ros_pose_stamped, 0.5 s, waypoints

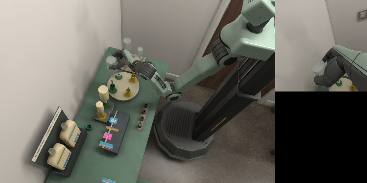R 650 99 350, 80 15 -58, 19 -98 0, 31, tips 19 21 148, 19 89 150, 8 53 77, -14 51 68. Base. Camera 375 775 1361, 7 -46 -88, -97 -25 5
pose: {position: {x: 0.6498, y: 0.0994, z: 0.3496}, orientation: {x: -0.885, y: -0.087, z: -0.455, w: 0.042}}
gripper: {position: 0.0311}
thumb: {thumb_x: 0.0190, thumb_y: 0.0210, thumb_z: 0.1485}
index: {index_x: 0.0194, index_y: 0.0891, index_z: 0.1498}
middle: {middle_x: 0.0079, middle_y: 0.0533, middle_z: 0.0767}
ring: {ring_x: -0.0136, ring_y: 0.0509, ring_z: 0.0676}
base: {forward: 0.0000, left: 0.0000, turn_left: 0.000}

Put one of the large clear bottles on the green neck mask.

pose: {position: {x: 0.6498, y: 0.1166, z: 0.3513}, orientation: {x: -0.884, y: -0.095, z: -0.454, w: 0.047}}
gripper: {position: 0.0159}
thumb: {thumb_x: 0.0209, thumb_y: 0.0428, thumb_z: 0.1445}
index: {index_x: 0.0221, index_y: 0.0695, index_z: 0.1458}
middle: {middle_x: 0.0079, middle_y: 0.0534, middle_z: 0.0766}
ring: {ring_x: -0.0136, ring_y: 0.0510, ring_z: 0.0675}
base: {forward: 0.0001, left: 0.0000, turn_left: 0.000}
